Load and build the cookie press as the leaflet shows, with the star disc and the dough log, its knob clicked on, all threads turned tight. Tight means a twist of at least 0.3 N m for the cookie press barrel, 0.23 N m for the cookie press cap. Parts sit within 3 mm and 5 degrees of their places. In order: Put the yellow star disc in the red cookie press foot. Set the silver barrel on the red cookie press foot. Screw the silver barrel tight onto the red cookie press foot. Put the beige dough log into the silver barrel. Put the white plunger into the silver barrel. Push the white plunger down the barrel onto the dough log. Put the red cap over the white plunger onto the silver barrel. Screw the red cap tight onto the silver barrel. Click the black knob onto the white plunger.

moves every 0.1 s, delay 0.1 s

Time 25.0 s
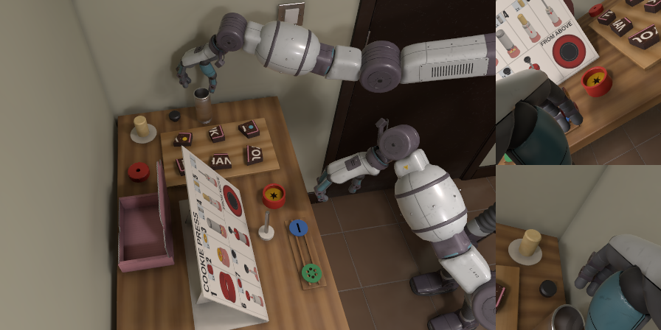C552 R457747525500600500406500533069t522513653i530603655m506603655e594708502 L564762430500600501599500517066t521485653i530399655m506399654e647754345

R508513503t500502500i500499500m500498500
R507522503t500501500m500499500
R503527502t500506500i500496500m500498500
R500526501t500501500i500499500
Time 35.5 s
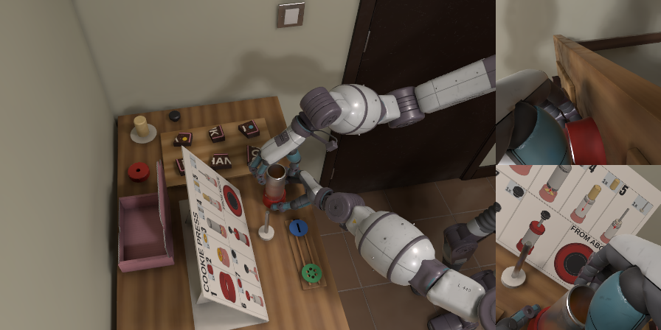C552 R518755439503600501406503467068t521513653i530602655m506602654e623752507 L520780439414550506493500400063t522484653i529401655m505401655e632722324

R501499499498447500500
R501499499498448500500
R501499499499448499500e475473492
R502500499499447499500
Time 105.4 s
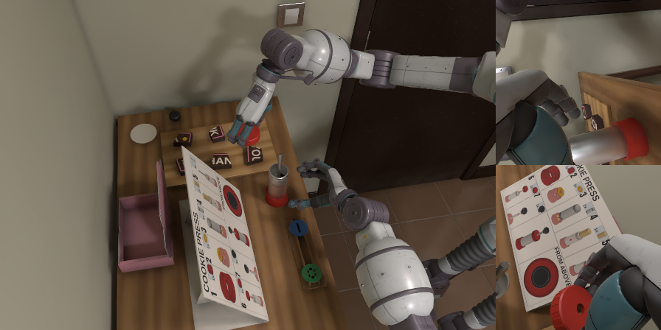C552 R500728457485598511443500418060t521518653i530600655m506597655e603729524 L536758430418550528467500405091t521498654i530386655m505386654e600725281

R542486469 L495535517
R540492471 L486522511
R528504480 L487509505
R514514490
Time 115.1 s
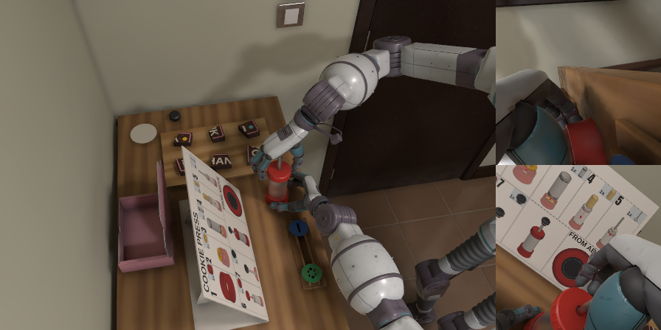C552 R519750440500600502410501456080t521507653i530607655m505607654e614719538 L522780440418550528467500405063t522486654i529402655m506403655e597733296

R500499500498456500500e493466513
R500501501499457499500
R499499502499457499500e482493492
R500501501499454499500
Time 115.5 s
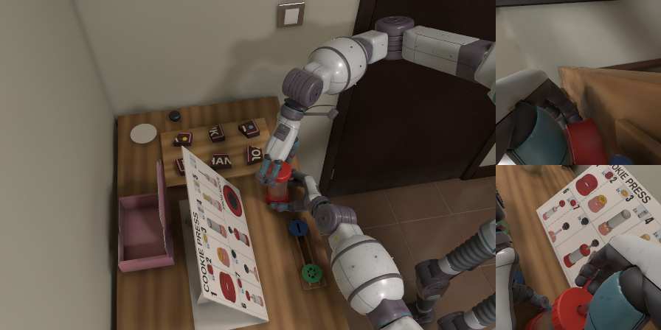C552 R519749441500600502446501416078t521508653i530607655m505607654e611711540 L522780440418550528467500405063t522486654i529402655m506403655e597733296

R499499501499451500500
R500501500500449499500
R499500500500449499500t500501500i500499500m500499500
R499499500500455499500t500505500i500495500m500495500
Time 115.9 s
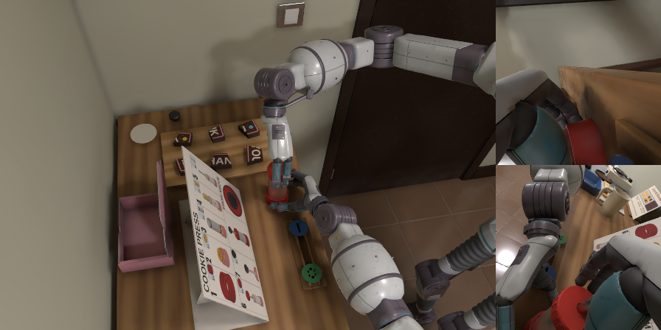C552 R520750441499600500510500400078t521508653i530607655m505607654e601714531 L522780440418550528467500405063t522486654i529402655m506403655e597733296

R499499500501464499500
R500499500501478499500t500505500i500495500m500495500
R500500500t500505500i500495500m500495500
Ri500495500m500495500
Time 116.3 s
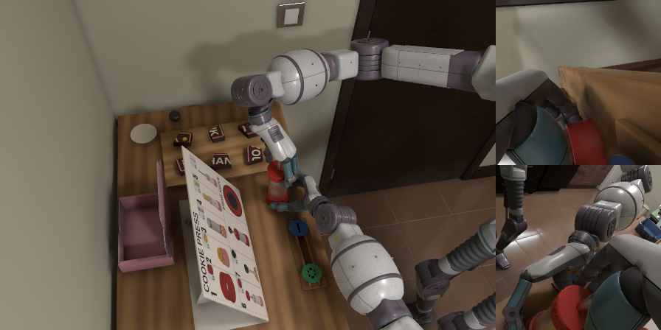C552 R519749441499600499557500418069t521513653i530602655m506602655e590716521 L522780440418550528467500405063t522486654i529402655m506403655e597733296

R500499501501500500500t500504500i500499500m500495500
Rt500499500m501500500
R500500500500509500500t501508500i500495500m500498500 L500501500
R500500500500521500500t501518498i500488499m500495499
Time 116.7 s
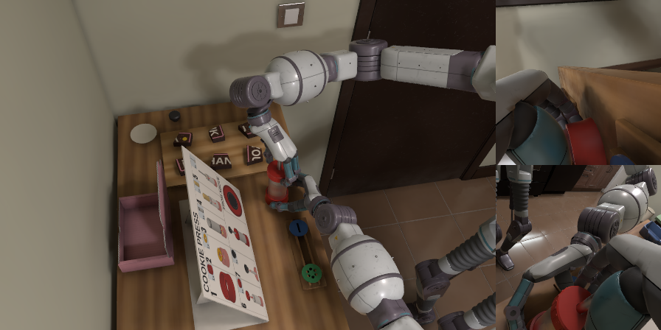C552 R520749441500600500558500418064t521515653i530601655m506599655e590716521 L522780440418550528467500405063t522486653i529402655m506403655e597732296

R500500500500535500500t502527496i499482498m500491498
R501501499500545500500t502525496e534493533
R500500499499550500500t502526496i499481498m500489498
R500500499499550501500i500482497m500490498
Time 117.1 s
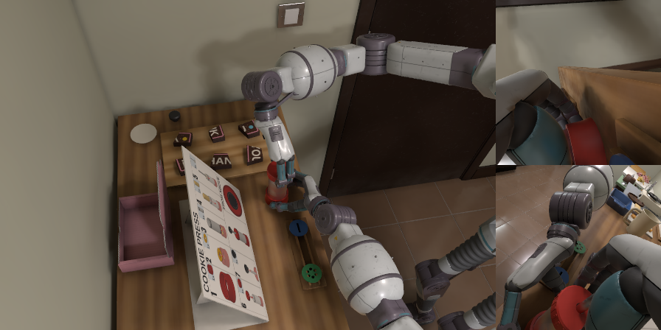C552 R519750441501600502510501400060t521517653i530599655m506597654e602714532 L522780440418550529467500406063t522486654i529402655m506403655e597732296

R500500499499548501500t502527495
R500500498499545501500
R499500498499543501500e520496514 Li501516498m499510497
R499500499499542501500
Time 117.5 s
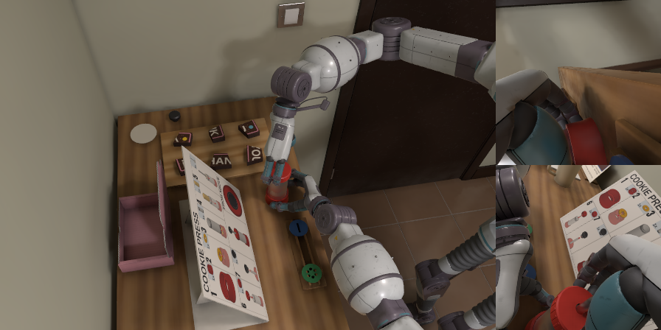C552 R519750441501600501453502412060t521517653i530598654m505597654e610710540 L523780440418550529467500406063t522486654i529402655m506403655e597732296

R499500499499542501500
R499500499500543501500
R498500499500546501500
R498500499500548501500
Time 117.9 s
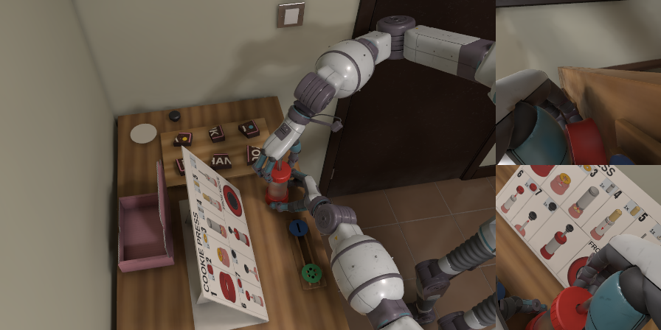C552 R519750441502600500412501453060t521516653i530598654m505596654e613712541 L522780440418550529467500406063t522486654i529402655m505403654e597732296

R497499500500551501500
R497499500501547501500
R498499500501539501500
R498499500502526501500t502514499i499492499m500496499
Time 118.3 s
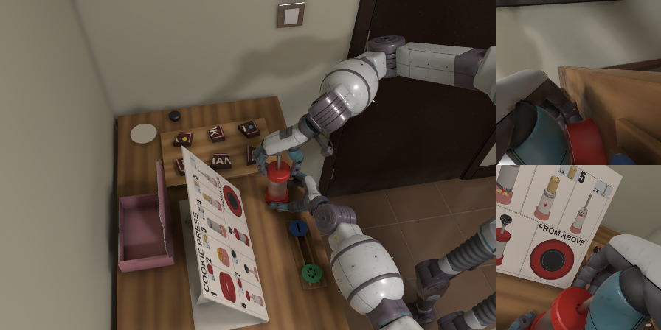C552 R519750441501600499403501525060t520516653i530597654m505596654e605727527 L522780440418550529467500406063t522486654i529402655m505403654e596732296

R499499500502513501500t501500500i500501500m500499500
R499499500m500501500
Rt501500500
R499500500501493500500t501501500i500501500m500502500
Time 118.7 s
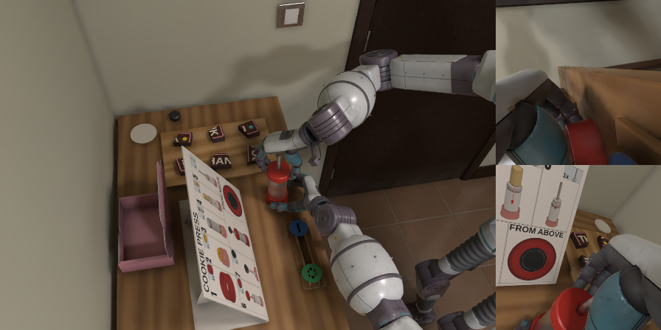C552 R519750441500600499409500541063t520513653i530598654m505597654e602729523 L522780440418550529467500406063t521486654i529402655m505403654e596732296

R500500499500482500500t501500500i500502500
R501500500500468500500t501497500i500505500m500505500
R501501500500455500500t501494500i500508500m500509500
R501500501500449500500
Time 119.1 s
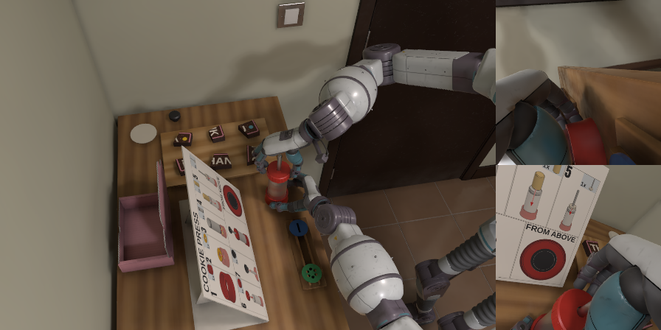C552 R519750440500600501402500519067t521512653i530601654m505599654e606725529 L522780440418550529467500406063t521486654i529402655m505403654e597732296

R502500500499450500500t500498500e520458533
R502500499498452500500t500501500e511454527
R500499500498456500500e502454520
R500501501498459499500e496464511
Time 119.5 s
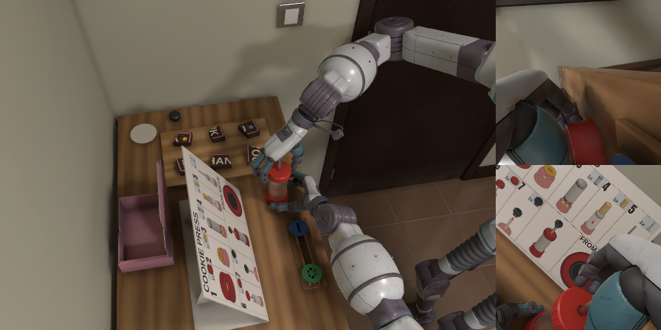C552 R519750440500600502413501451078t521508653i530607654m505607654e612710541 L522780440418550528467500405063t522486654i529402655m505403654e597732296

R500499502498460499500
R500499502498460499500
R500501501499460499500
R499501500499458499500
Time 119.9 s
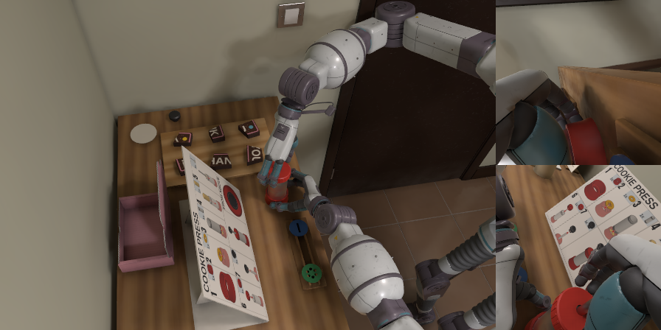C552 R519750441500600501453501412078t521509653i530607654m505607654e610701543 L522780440418550528467500405063t522486654i529402655m505403654e597732296

R499500500500454499500
R499499501500450499500
R500499501500446499500e459510464
R499500501500448499500t500503500i499496500m500497500
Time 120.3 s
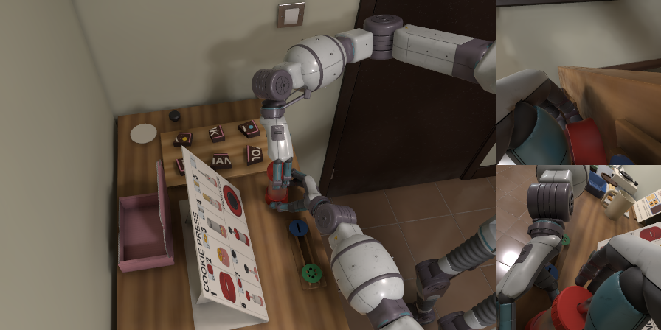C552 R519750441499600500514500401078t521509653i530607654m505607654e599707533 L522780440418550528467500405063t522486654i529402655m505403654e597732296

R499500500501456499500t500506500i499494500m500495500
R499499500501469499500
R500499500501484500500t500505500i500495500m500495500
Rt500504500i500495500m500495500
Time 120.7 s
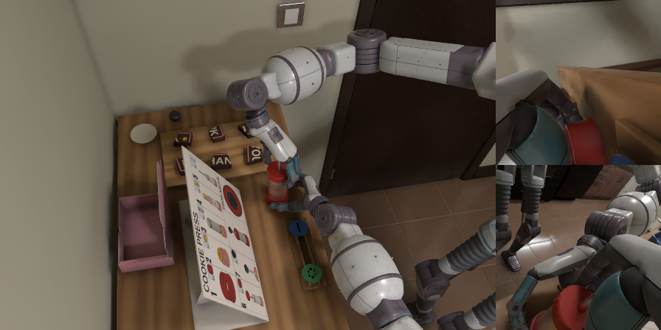C552 R519750441500600499568500427069t521513653i529602654m505603654e586709521 L522780440418550528467500405063t522486654i529402655m505403654e597733296

Rt500504500i501500500m500495500
R500500500501500499500t500499500i500501500m500495500
Rt500502500i500498500m500499500
Rt501512499i500491499m501496499
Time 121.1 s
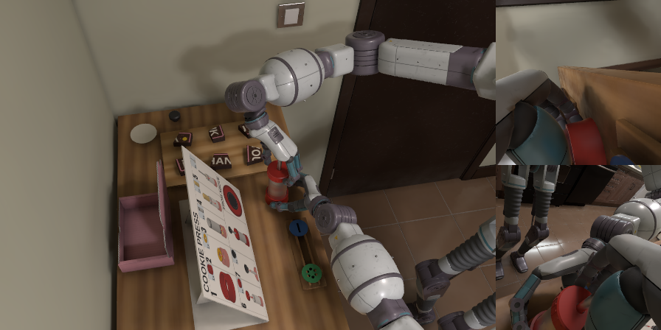C552 R520750441500600500572500430064t521515653i530602654m505598655e585709520 L522780440418550528467500405063t521486654i529402655m505403654e597732296

R500500501500504500500t501523497i500485498m501494498
R500500500500514500500t502526496i500483498m501491498
R500500499500527500500
R501499499500540500500t503527496i499482498m500490498e529494531
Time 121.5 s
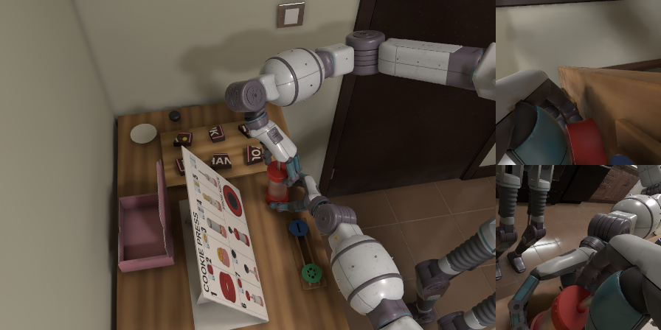C552 R519750441500600501566500425060t521518653i530599654m506598654e587709521 L522780440418550529467500406063t521486654i529402655m505403654e597732296

R501499499499548501500
R501499498499552501500
R500499498499551501500
R500499497499547501500
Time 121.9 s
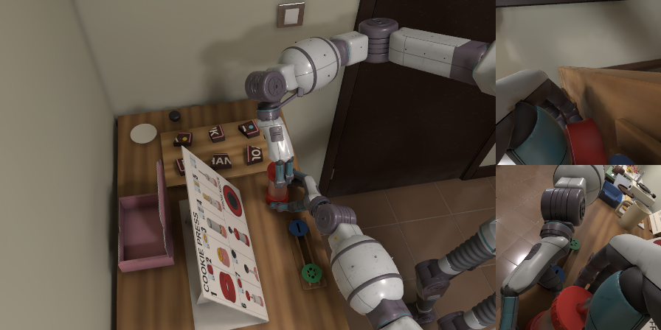C552 R519750441501600502509501400060t521517653i530598654m506597654e599707534 L522780440418550529467500406063t522486654i529402655m505403654e597732296

R500499497499543501500
R500498497499541501500
R500499498499540501500
R499499498499540502500
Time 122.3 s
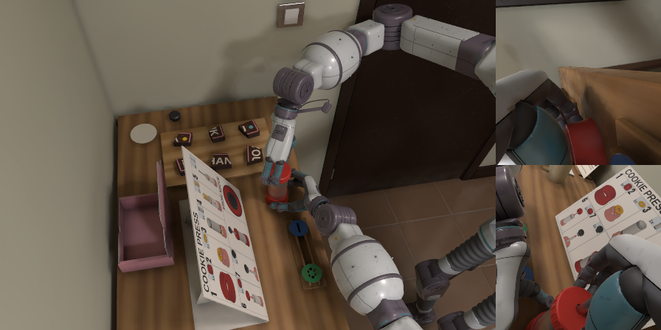C552 R519750440501600501449502414060t521516653i530598654m506596654e609702542 L522780440418550529467500406063t522487654i529402655m505404654e597732295

R499499498499540502500
R499498498500540501500
R498499498500543501500 Lt500472496m501509498
R498499499500548501500
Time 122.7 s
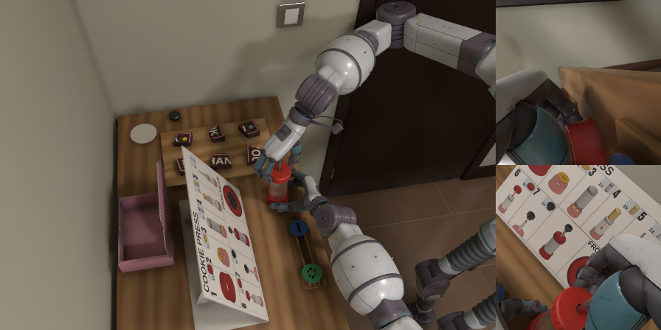C552 R519750440501600500411501455060t520517653i530598654m506596654e611702543 L522780440418550529467500406063t522487654i529402655m505404654e597732295

R498498499500551501500
R497498499501552501500
R497498499501547501500
R498498499501538500500t505527496i500485498m500492499
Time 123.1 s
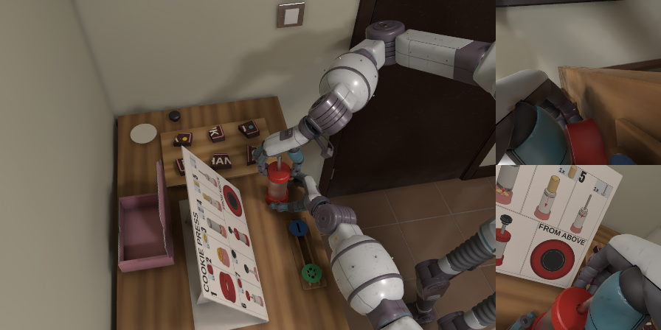C552 R519750440501600499405501530060t520517653i530598654m506597654e600718529 L522780440418550529467501406063t522487654i529403655m505404654e597732295

R499498499502524500500t503513499i500493499m500496499
R499498499502511500500t500499500i500499500m500499500
Ri500501500m501500500
Rt501500500m500501500
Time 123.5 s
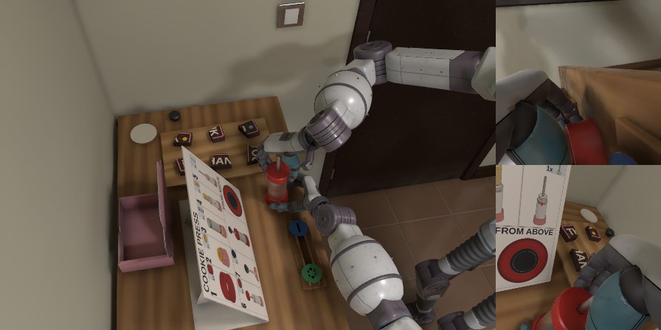C552 R519750440500600499417501556062t519515653i530598655m505597655e596722523 L522780440418550529467501406063t522487654i529403655m505404654e597732295

R500499500501492500500t501501500i500501500e503492508
R500500500501481500500t501500500i500502500m500502500
R500500500500467500500t501496500i500505500m500506500
R501501500500455500500t501493500i500508500m501510500
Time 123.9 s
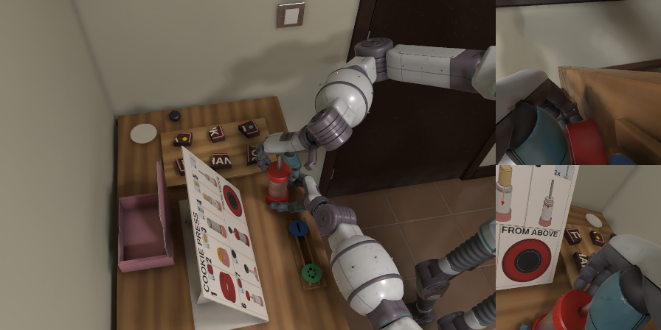C552 R518750440500600500411500546065t520513653i530600655m505599655e597719526 L522780440418550529467501406063t521486654i530402655m505403654e597733296

R502500500499448500500t502494500i500506500m500507500e533464540
R502500500499448500500t501498500
R501499501498451500500
R500500500498455500500t500501500e514471518
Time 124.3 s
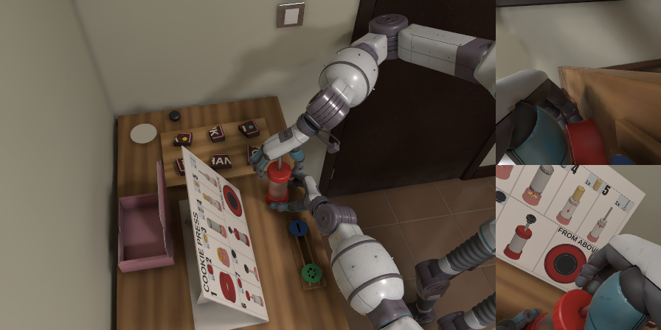C552 R519750439501600502402501481079t521507653i530607655m506607655e608707540 L522780440418550528467500405063t521487654i530403655m506403654e597732296

R500500500498458500500t500501500e504466513
R500499501498460500500
R500500502499461499500e494489500
R500500501499461499500
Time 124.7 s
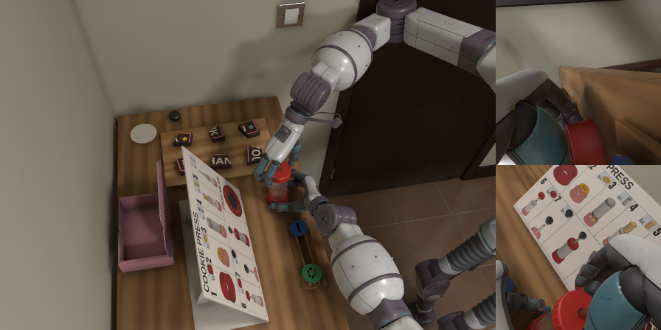C552 R519750439500600501430501429078t521508653i530607655m505607655e610696545 L523780440418550529467500405063t521487654i530403655m506403654e597733296

R499500501499460499500
R499501501499458499500
R499500501500455500500
R500501501500450500500
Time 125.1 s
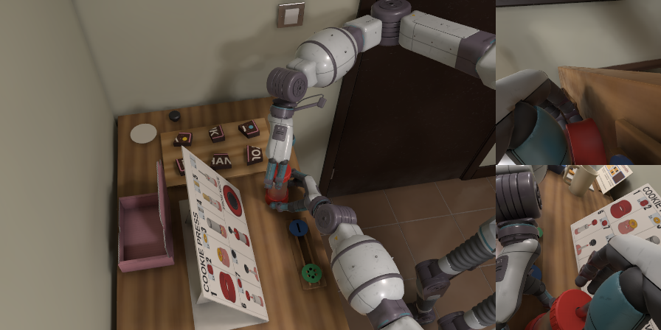C552 R519750440500600501479500402078t521508653i530607655m505607655e605698541 L523780440418550528467500405063t521487654i530403655m506403654e597732296

R500500501500446499500e460513464
R499500501501445499500
R498499501501448499500t500503500i500497500m500497500
R499500500501457499500t500505500i500495500m500495500
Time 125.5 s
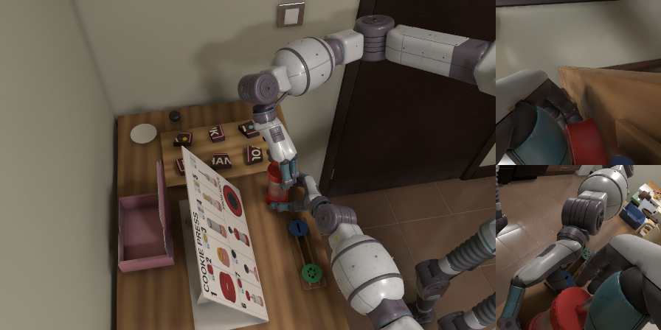C552 R520750440499600499549500413078t521508653i530607655m505607655e591704528 L522780440418550528467500405063t521487654i530403655m506403654e597732296

R499500500502469499500i500495500m500495500e476499476
R500500500502484499500t500504500i500495500m500495500
R500500501t500504500i500495500m500495500
Rt500504500i500495500m500495500
